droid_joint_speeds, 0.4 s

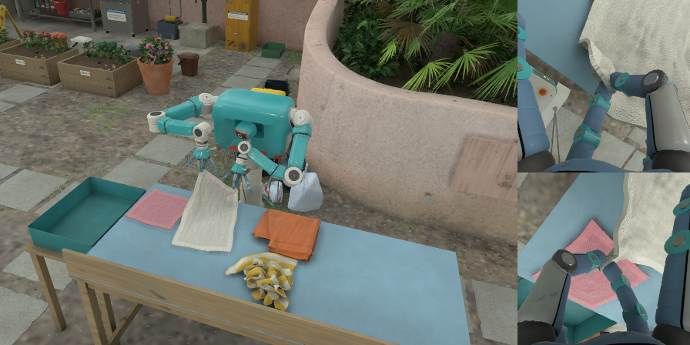R joints 76 49 -61 116 86 -97 82, 411 -158 1003, 7 0 -100, 100 -2 7, 1, tips 0 -7 122, 83 0 119, 0 8 122, -85 0 118. L joints 45 12 -61 120 17 -113 -99, 367 4 901, 51 -7 -86, 86 0 51, 0, tips 0 15 122, 83 0 118, 0 4 124, -82 0 119. Torso joints 460. Base. Camera 1985 535 2095, -82 -21 -54, -28 96 5

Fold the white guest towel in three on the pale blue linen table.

[0.00, 0.00, 0.00, 0.00, 0.00, 0.00, 0.00, 1.00, 0.000, 0.000, 0.000, 0.000, 0.000, 0.000, 0.000, 0.000, 0.000, 0.000, 0.000, 0.000, 0.25, 0.19, 0.25, 0.02, 0.67, -0.06, 0.07, 1.00, 0.000, -0.008, -0.007, -0.013, 0.000, 0.005, 0.000, 0.011, -0.015, 0.009, 0.000, 0.004, 0.001, 0.000, 0.000, 0.000]
